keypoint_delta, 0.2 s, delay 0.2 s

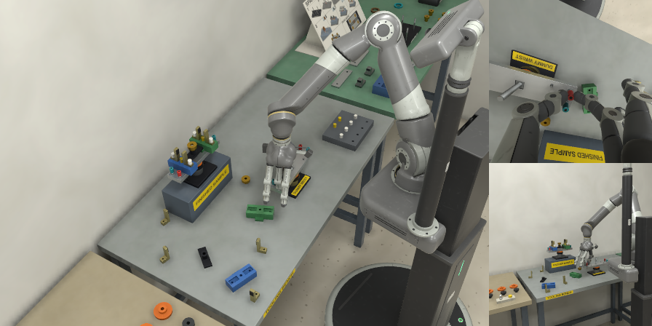R 44 1378 1337, -2 100 -6, -28 -7 -96, 8, tips 0 -16 175, 30 100 175, 0 15 178, -30 99 175. Base. Camera 1494, -4 69 72, 100 6 0

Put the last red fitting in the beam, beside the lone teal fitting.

R500503500497500493501501507t500511496i500500500m500482492r500500500
